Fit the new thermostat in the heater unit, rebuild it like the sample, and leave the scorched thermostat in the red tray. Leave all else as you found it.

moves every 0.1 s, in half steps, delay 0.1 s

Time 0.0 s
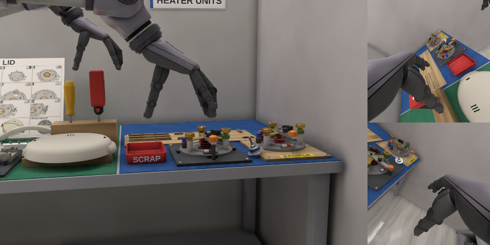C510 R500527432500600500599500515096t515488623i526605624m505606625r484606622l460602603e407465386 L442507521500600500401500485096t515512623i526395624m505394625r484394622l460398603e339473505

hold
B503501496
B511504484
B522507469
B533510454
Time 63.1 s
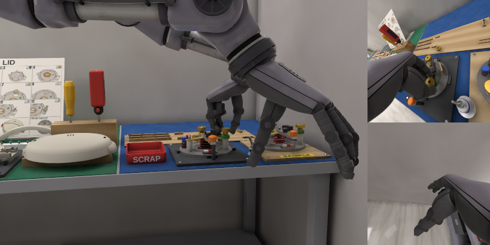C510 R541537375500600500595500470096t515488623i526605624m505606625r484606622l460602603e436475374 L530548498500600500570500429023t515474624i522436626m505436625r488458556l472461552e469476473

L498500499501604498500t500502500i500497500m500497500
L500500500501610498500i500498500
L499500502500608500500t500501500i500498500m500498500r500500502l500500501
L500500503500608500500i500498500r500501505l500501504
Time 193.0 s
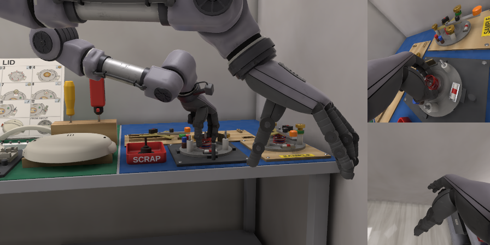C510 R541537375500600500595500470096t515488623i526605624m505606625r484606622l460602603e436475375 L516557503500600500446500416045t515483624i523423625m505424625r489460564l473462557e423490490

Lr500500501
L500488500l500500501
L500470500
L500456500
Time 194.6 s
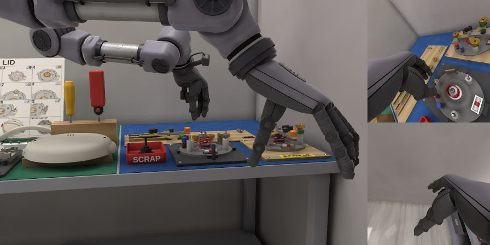C510 R540537375500600500595500470096t515488623i526605624m505606625r484606622l460602603e436475375 L509540517503600500465501406029t515476625i522431626m505432625r489460566l473462560e418485506

L453500597502456497500t500496499i500502499
L451502598502456497500t500499500i500501500
L451500598504456495500t500497500i500502500m500501500
L454504595504458495500t501491498i500505499m500504499r500500498l500500498
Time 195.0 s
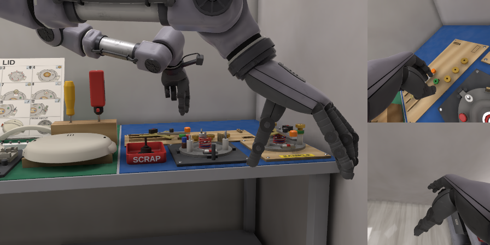C510 R541537375500600500595500470096t515488623i526605624m505606625r484606622l460602603e436475374 L499540539506600504498504400023t515472624i522434625m505434625r489460566l473462560e416476523

L464528575502466497500t500501500i500499500m500500501r500500501l500501500
L475552554503476500500t500503500i500498500m500499500r500500501
L486560525502486501500l500500501
L494554508
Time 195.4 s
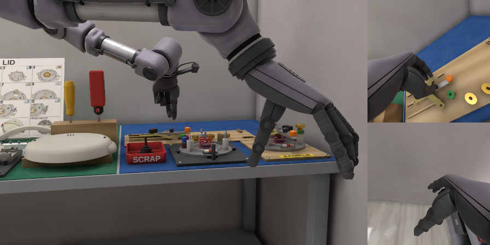C510 R541537375500600500595500470096t515488623i526605624m505606625r484606622l460602603e436475375 L493550551506600506517505402023t515472624i522434625m505434625r489460566l473463559e417475524

L501532498
hold
hold
hold
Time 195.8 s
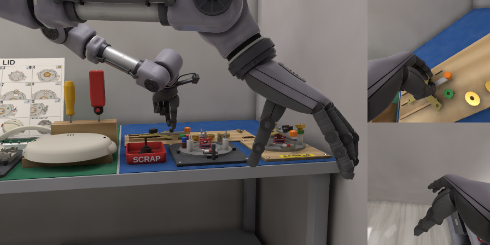C510 R541537375500600500595500470096t515488623i526605624m505606625r484606622l460602603e436475375 L493554551506600506517505402023t515472624i522434625m505434625r489460566l473462560e418477521

L496516502
L495530504500498500500
L497532500
L500524500
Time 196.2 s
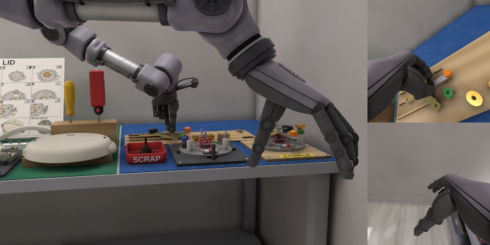C510 R540537375500600500595500470096t515488623i526605624m505606625r484606622l460602603e436475375 L492559551506600506518505402023t515472624i522434625m505434625r489460566l473462560e419479518

L500514500
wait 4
Lm500501500
Lt500496500i500504500m500504500
hold
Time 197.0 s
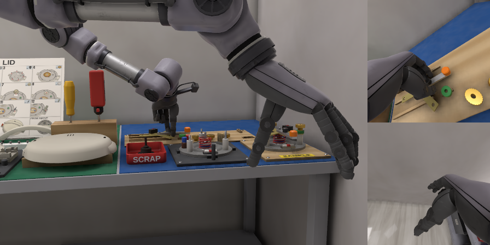C510 R541537375500600500595500470096t515488623i526605624m505606625r484606622l460602603e436475375 L492560551506600506518505402023t515472624i522434625m505434625r489460566l473462560e419480517

Li500504500m500504500
Lt500497500i500504500m500504500
Li500504500m500504500
Lt500497500i500504500m500504500
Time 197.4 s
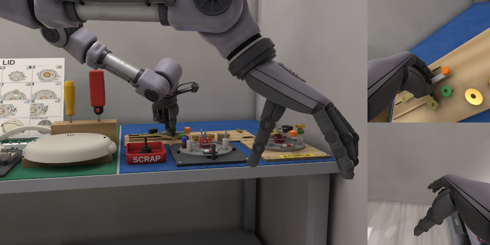C510 R541537375500600500595500470096t515488623i526605624m505606625r484606622l460602603e436475375 L492560551506600506518505402013t515468624i522440625m505440625r489460566l473462560e419480517

Lt500502500i500504500m500502500
Lt501493498i500503499m500503499r500500499l500500499
Lt502482494i499507497m500507496r500500497l500500497
Lt503474490i499510495m500510494
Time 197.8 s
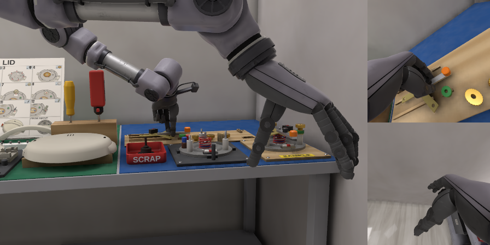C510 R541537375500600500595500470096t515488623i526605624m505606625r484606622l460602603e436475375 L492560552506600506518505402011t515467624i521442625m505442625r489460566l473462559e419480517

L500496500500498503500t502477491m500510495r500500497l500500497
L502490501500498507500t502477491i499512495m500511495r500500497l500500498
L504486501501500508500r500500497l500500498
L503486500501500508500i499512496r500500497l500500498
